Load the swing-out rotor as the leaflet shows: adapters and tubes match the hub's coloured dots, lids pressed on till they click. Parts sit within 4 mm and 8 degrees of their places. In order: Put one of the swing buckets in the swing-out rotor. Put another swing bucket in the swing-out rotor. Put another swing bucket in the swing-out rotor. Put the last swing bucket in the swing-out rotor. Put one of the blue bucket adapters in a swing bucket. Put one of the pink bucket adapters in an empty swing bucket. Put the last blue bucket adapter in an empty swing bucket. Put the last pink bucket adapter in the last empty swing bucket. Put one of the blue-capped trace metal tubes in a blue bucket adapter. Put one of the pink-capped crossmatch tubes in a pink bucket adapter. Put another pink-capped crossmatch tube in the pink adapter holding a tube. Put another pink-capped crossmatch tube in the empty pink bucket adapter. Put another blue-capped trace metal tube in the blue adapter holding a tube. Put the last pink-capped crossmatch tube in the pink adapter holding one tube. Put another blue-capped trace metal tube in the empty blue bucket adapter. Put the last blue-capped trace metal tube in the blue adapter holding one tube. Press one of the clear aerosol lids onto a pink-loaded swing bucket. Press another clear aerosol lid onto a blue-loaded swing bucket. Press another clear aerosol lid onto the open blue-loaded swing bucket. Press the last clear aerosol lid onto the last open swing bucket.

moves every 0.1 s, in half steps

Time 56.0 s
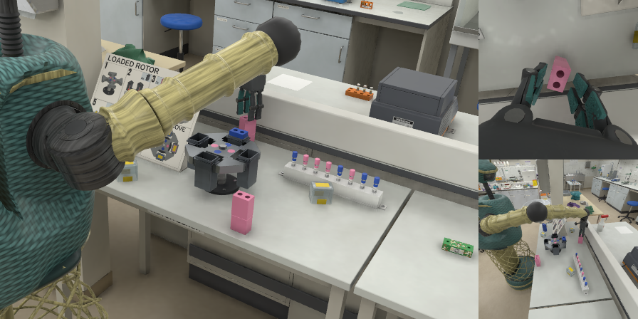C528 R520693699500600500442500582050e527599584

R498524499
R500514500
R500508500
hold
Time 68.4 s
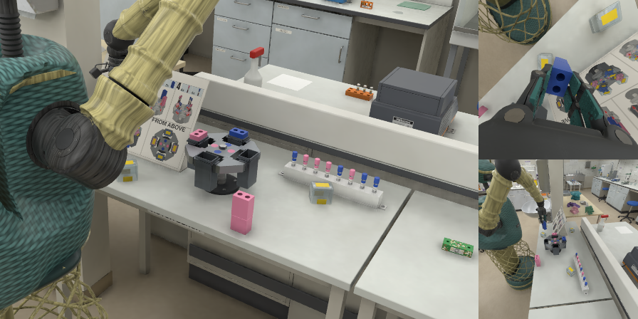C528 R426673639500600501498499600032e494547571

R594458452498524499500e554480397
R596460453498524499500e550484395
R596460453500524500500e547488393
R594460452500524500500
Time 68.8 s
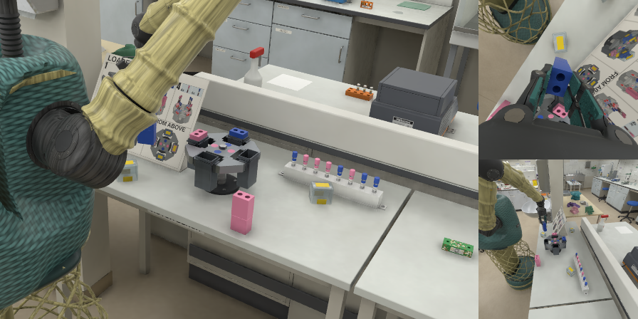C528 R446665629499600501515499599032e506544548

R590462455498524499500
R583466460498522499500
R572476467498518499500
R563482469499516497500e513500436
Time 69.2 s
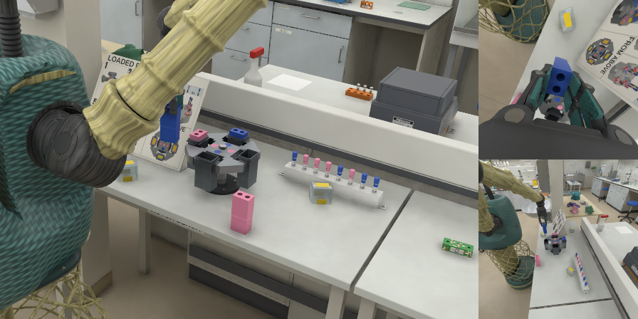C528 R463658621499600501530500595032e515545528

R564488468499516497500e511500437
R568490465498518499500
R573494465498518499500
R573498465498518499500
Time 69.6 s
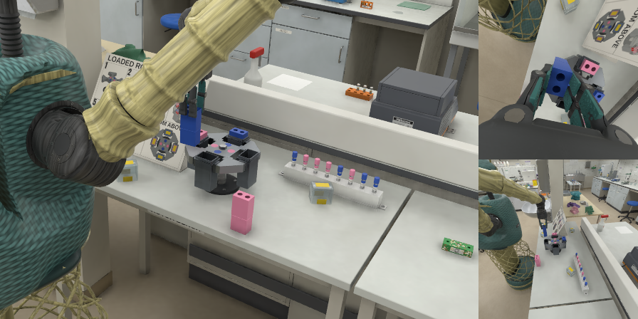C528 R476656614499600500541500591032e519547514

R563504469499516497500
R552508474501514498500
R535512483500510500500
R521514491498506499500
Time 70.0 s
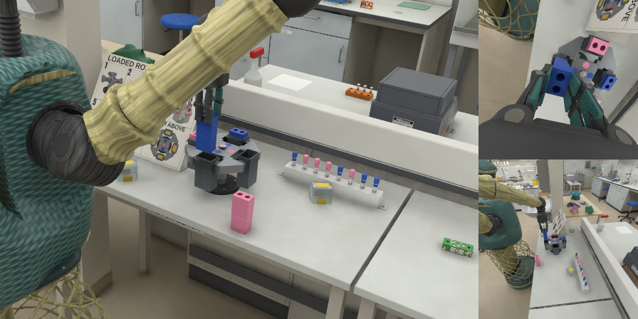C528 R488658609499600501550500586032e523551504

hold
hold
hold
R500500500
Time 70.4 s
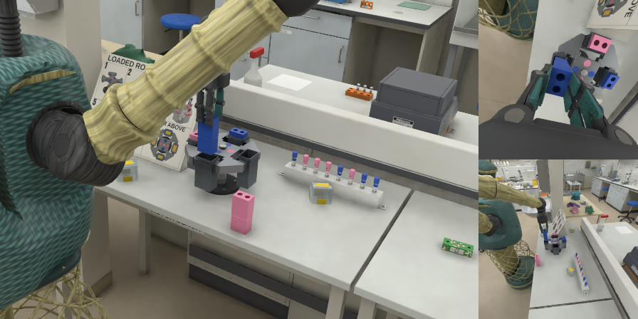C528 R489659609500600500551500586032e523550505

hold
hold
hold
hold
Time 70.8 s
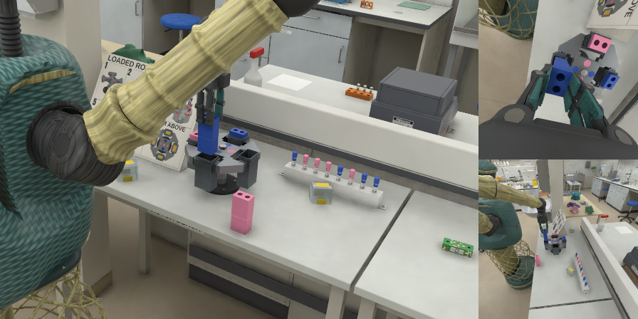C528 R489659609500600500551500586032e523551505

R499502497
R500508496500502500500
R500514496
R499518497
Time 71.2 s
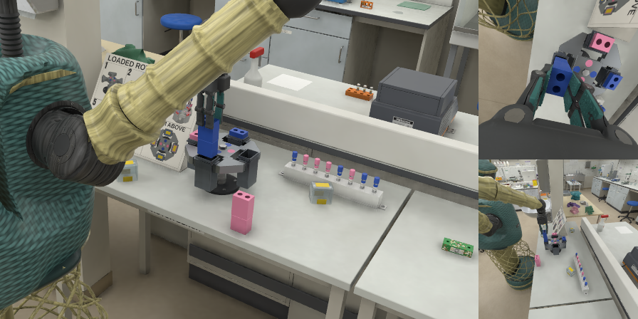C528 R489661608500600500551500586032e523551505

R500522500e501500510
R499528502e503502515
R499546502e508508523
R500562500e512512532
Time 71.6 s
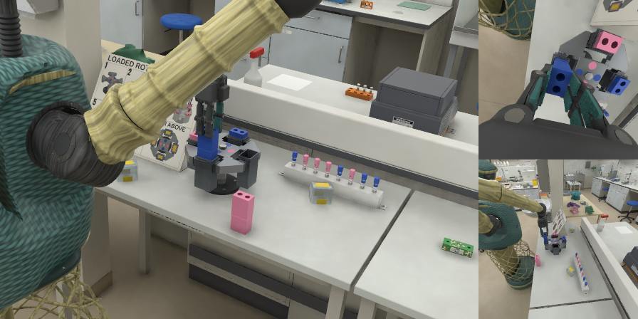C528 R489670608500600500551500586032e524552509

R498568499e514514536
R498564499e513514537
R498554499e509512533
R500540500e507510525
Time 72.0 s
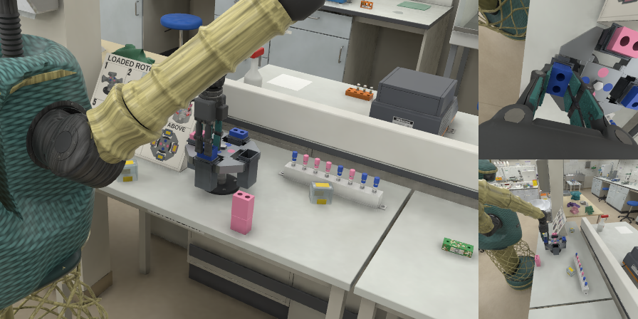C528 R489683608500600500551500586032e526555517

R498528499e504506516
R498516499e503504511
Re501502505
hold
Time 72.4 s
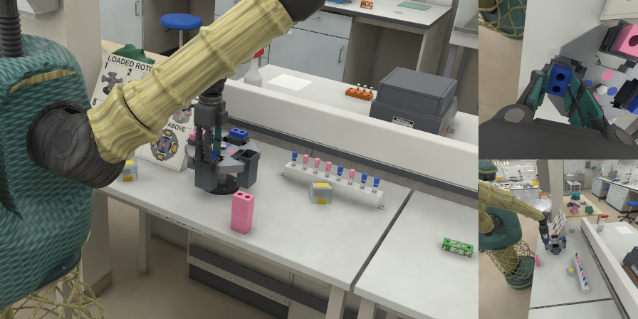C528 R489686608501600500551500586032e527556519

R498500499
hold
hold
R500500500499500502510
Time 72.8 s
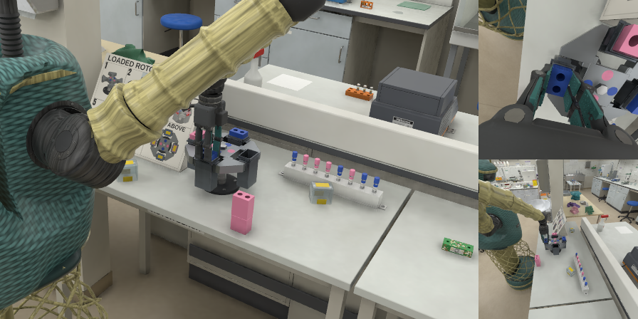C528 R489686608501600500551499586033e527556519

R500498500499500502509
hold
hold
R497500501
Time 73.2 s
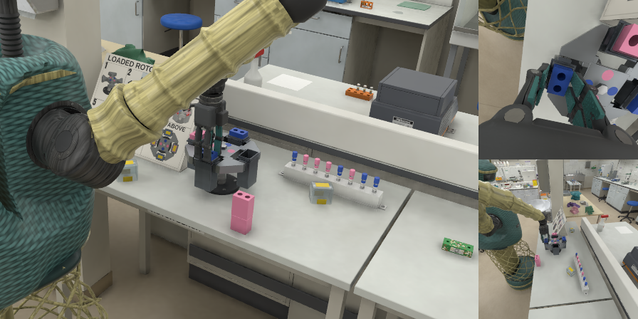C528 R489686608500600500551500586041e528556519

hold
hold
hold
R500480500
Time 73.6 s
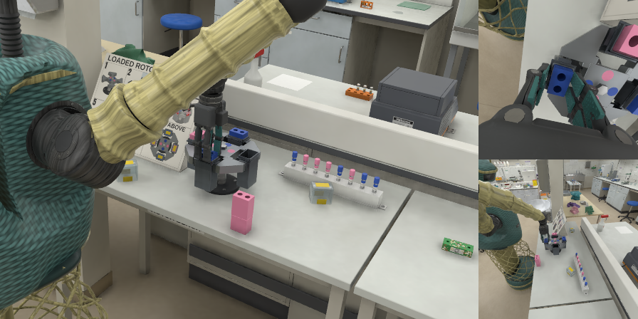C528 R489686608500600500551500586041e528556519

R502462497
R511458481
R524468463500500500509
R533484450e505506422
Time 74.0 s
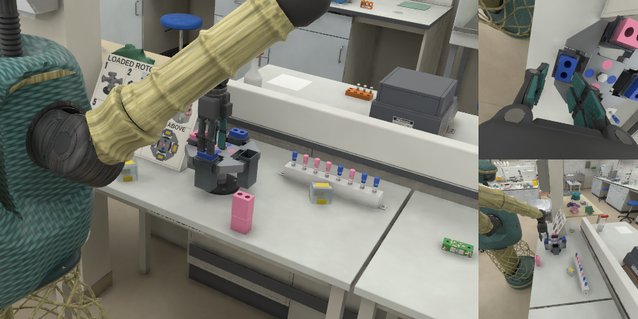C528 R493678603500600500551500586050e528556509

R538496441
R544510431
R551520419
R554528413500502500500
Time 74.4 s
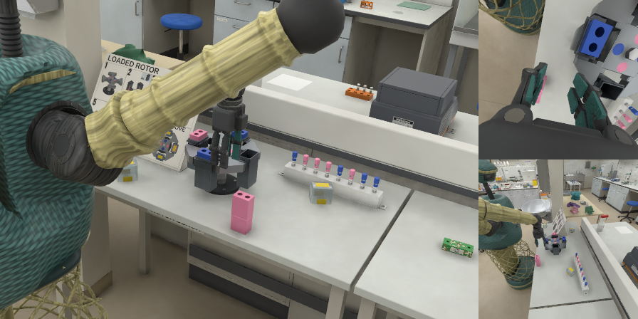C528 R502680589500600500551500586050e530562489

R553534415
R545532425
R539528439
R527520456
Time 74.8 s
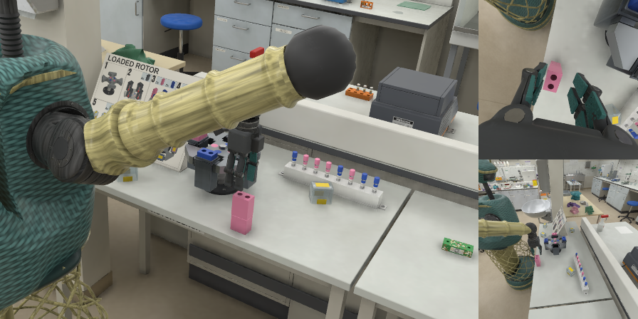C528 R513687572499600501552500585050e533574468

R518512473
R507504488
hold
hold
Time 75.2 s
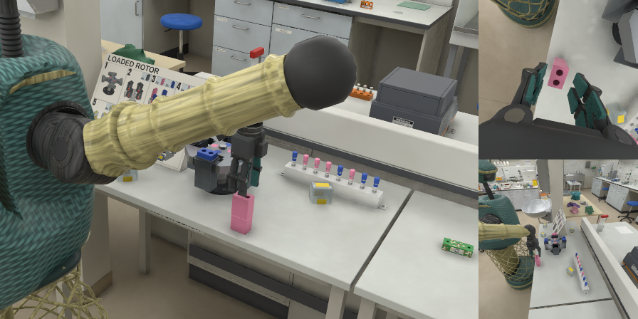C528 R515688569500600500552500585050e533576463

hold
R500500500
hold
hold
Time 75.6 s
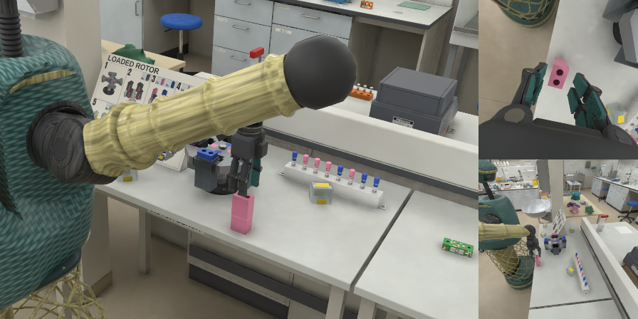C528 R515688569500600500552500585050e532576463

R503512499
R505524499501502498500
R504532498
R500532500
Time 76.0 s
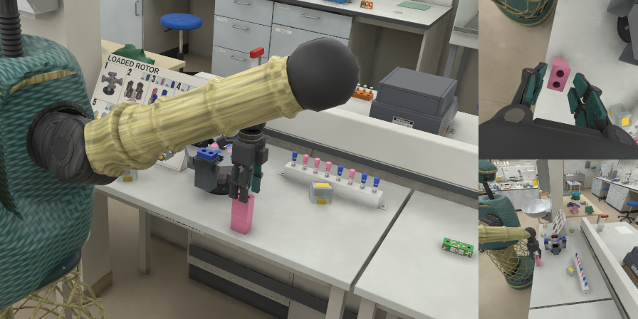C528 R516693569500600501553499585050e534577464

R500524500
R500516500
hold
hold
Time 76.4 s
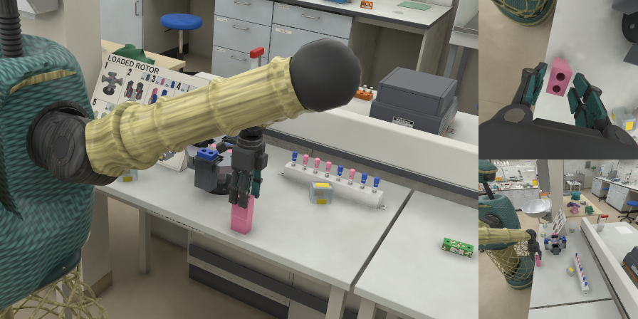C528 R516696569500600501553499585050e535578466

R499500502
R499500502500500500475
hold
hold
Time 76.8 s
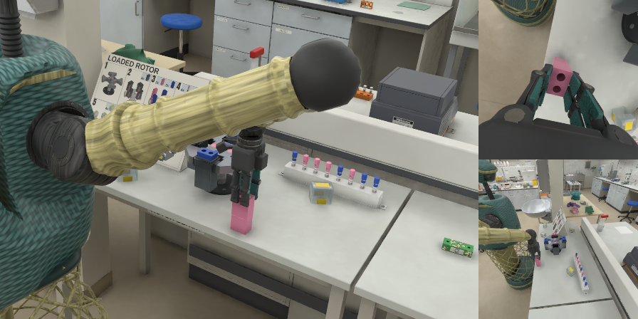C528 R516697569500600501553499585032e535578466

hold
hold
hold
R498500499500500500490
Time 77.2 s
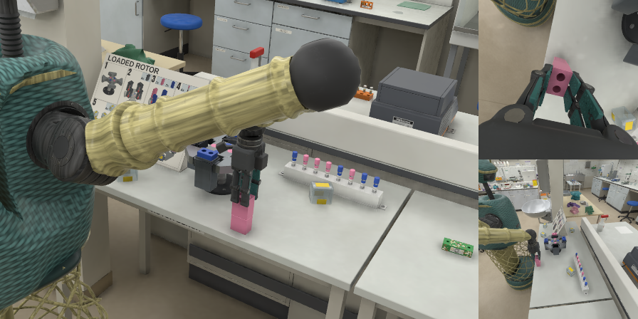C528 R516697569500600501553499585032e535578466

hold
hold
hold
hold
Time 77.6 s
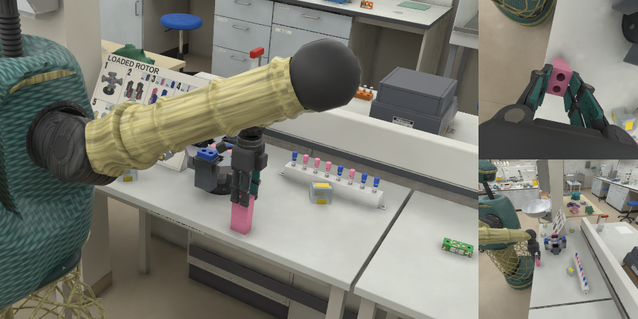C528 R516697569500600501553499585032e535578466

hold
R501480503499502502500
R501460507497506501500
R501446519498516499500
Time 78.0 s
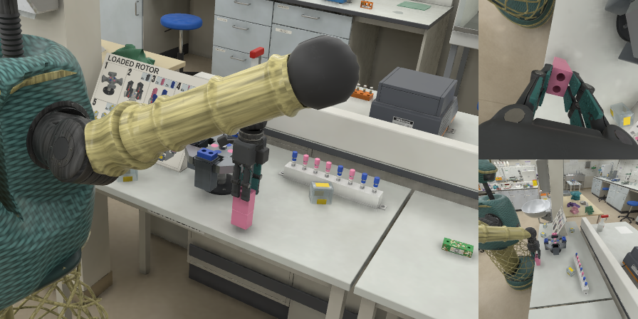C528 R516693569500600500555500584032e534577465

R499440530500526500500
R503440536500532500500
R504446537500534500500
R505450540500536500500
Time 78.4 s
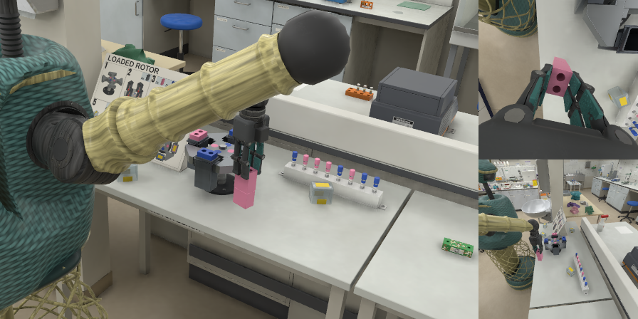C528 R516680576500600500572500570032e530568470

R504450541500536500500
R503450539500536500500
R503450539500536500500
R503450539500536500500
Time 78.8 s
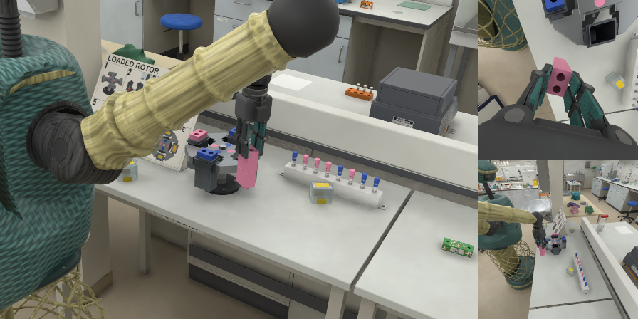C528 R517668586500600500589500545032e526560477

R503450539500536500500
R503452539500536500500
R503458539500536500500e472460537
R503470539500536500500
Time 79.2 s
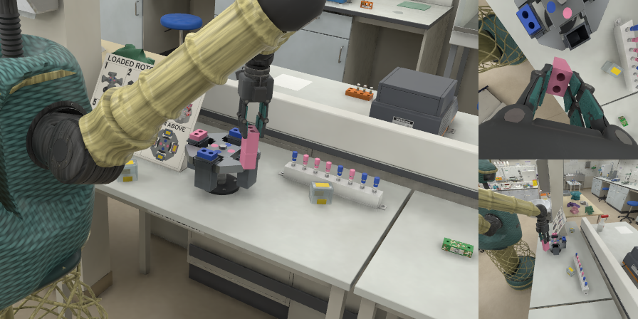C528 R517659594500600500598500519032e520551484

R503480539501536498500
R503488539501536498500
R503490539500536500500
R503494539500536500500
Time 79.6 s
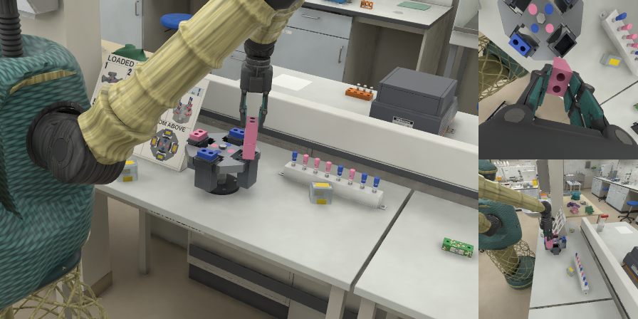C528 R518656601500600499600500496032e516545494

R505496540500536500500
R503498539500534500500
R503500536501534498500
R502504533501532498500
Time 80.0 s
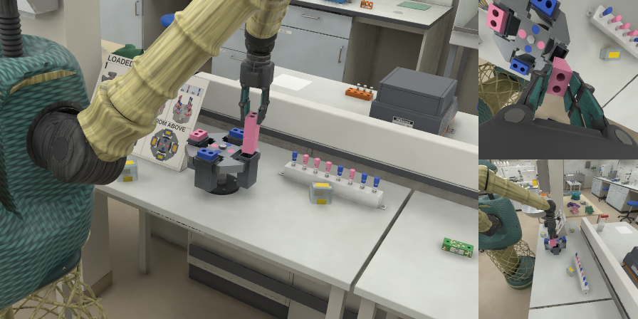C528 R519656610500600499595500470032e512541504

R503502532502530501500e482484543
R501504526502524501500e484486537
R500506521500518500500e490492529
R501508514501512498500
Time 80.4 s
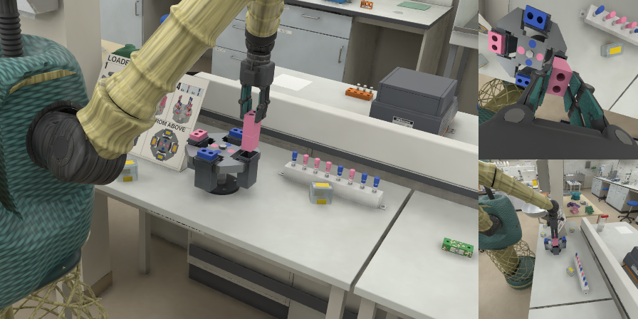C528 R519658616500600500588500452032e509538513

R500508509500508500500
R498506503500504500500
hold
R500498500
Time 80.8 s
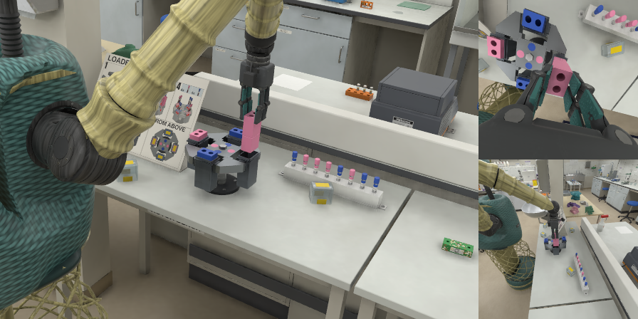C528 R519659617500600500586500450032e509538515

hold
hold
hold
R498502496
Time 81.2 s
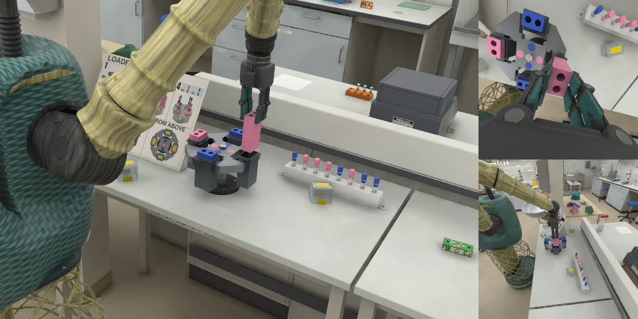C528 R519659617500600500586500450032e509538514

R497506494500502500500
R499512495
R499516497
R501522498
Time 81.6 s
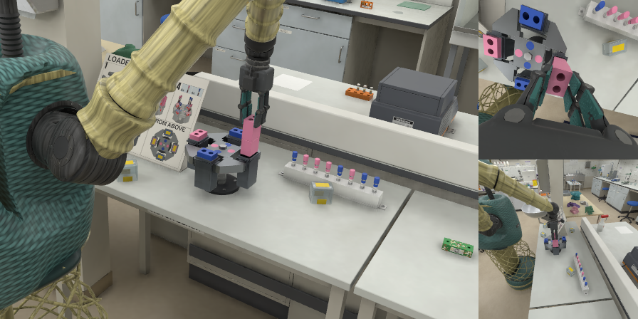C528 R519662616500600500586500449032e509538515

R500528500
R498544499
R497560501
R499570502e514516540
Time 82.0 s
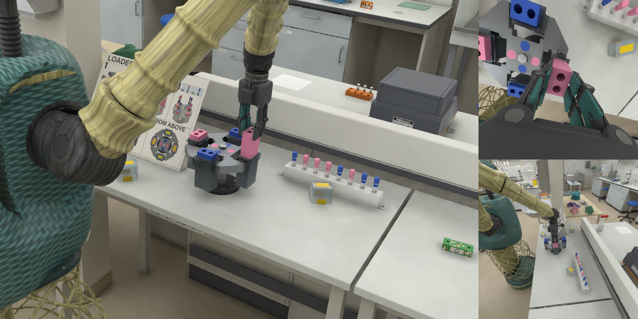C528 R519671616500600500586500449032e512541519

R500568500e512516544
R498556499e510514535
R498544499e507510527
R501528498e504506521
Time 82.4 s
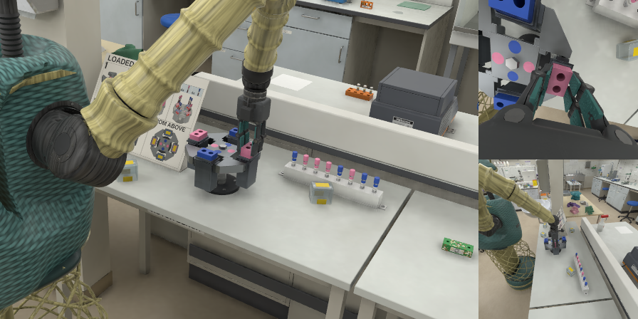C528 R519684616500600500586500449032e514544527

R501518498
R501508498
hold
hold
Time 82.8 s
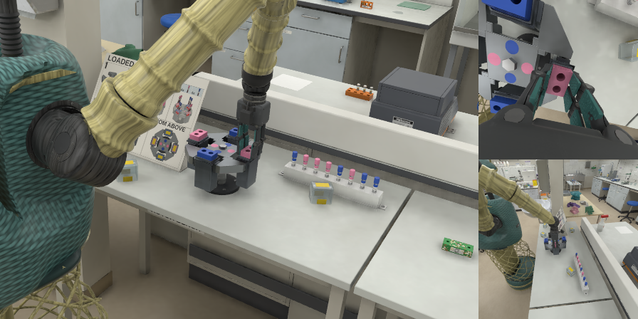C528 R519686616500600500586500449032e515545529

R500500500500500500500
hold
hold
hold
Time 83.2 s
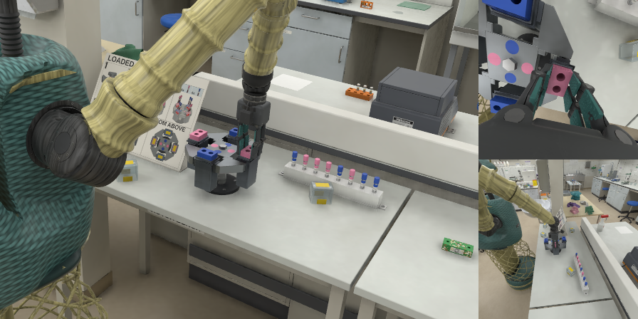C528 R519686616499600500586501449032e515545528

hold
hold
hold
hold
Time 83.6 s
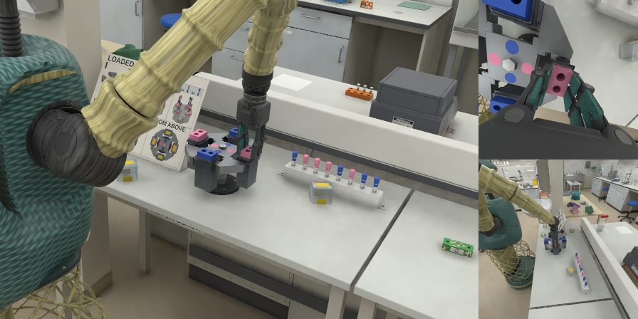C528 R519686616499600500586501449032e515545528

R500500500500500500510
R500500500500500500509
R501498498499500497500
hold
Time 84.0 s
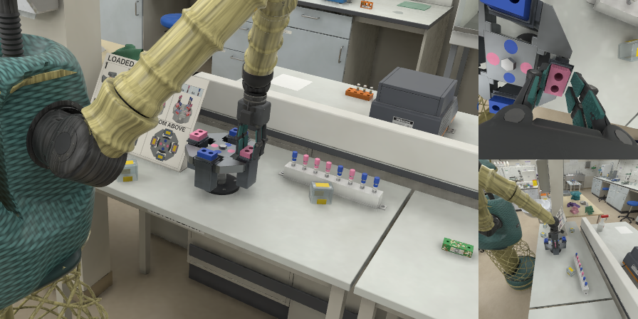C528 R519686615500600500586500449041e515545529

hold
hold
hold
hold
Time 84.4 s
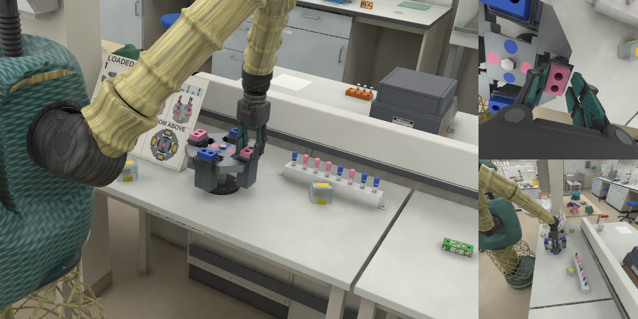C528 R519686615500600500586500449041e515545529

R497480501
R501464503
R512460511500508500500
R525470521500518500489
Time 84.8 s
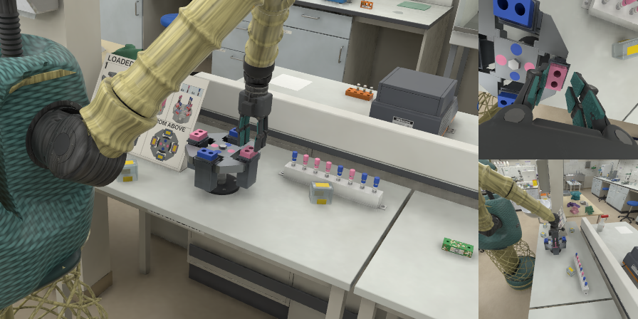C528 R520679617500600500584500445041e514543526

R538484533499528502500
R544494539500534500500
R548502541500536500500e496506548
R547508543500536500500e497510554
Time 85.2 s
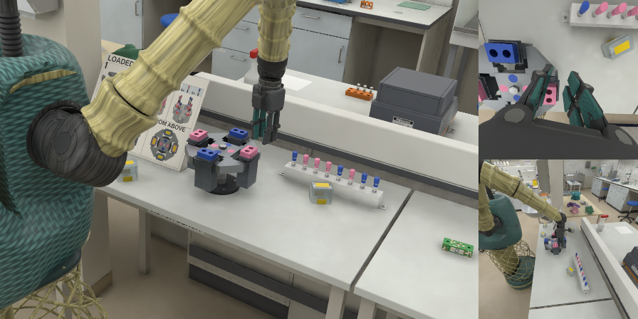C528 R529678624500600500570500429030e513544532

R549516544500536500500
R550526542501536498500
R551530543501536498500e525538542
R549532544501536498500e531544538
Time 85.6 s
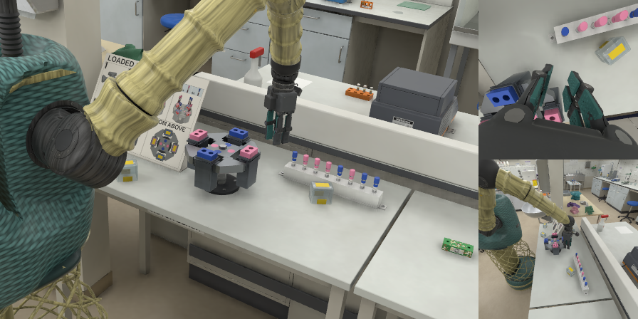C528 R540683635499600500546500411030e516550543

R550536542501536498500
R546534540501534498500e522540542
R539528536501530498500e528544527
R533524528500524500500e522536522
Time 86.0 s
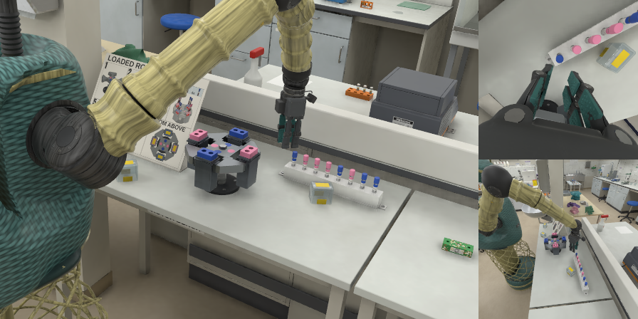C528 R550690643500600500523500403030e522559551

R524518518500516500500e509522521
R513510514501510498500e501510514
R505502507501506498500
hold
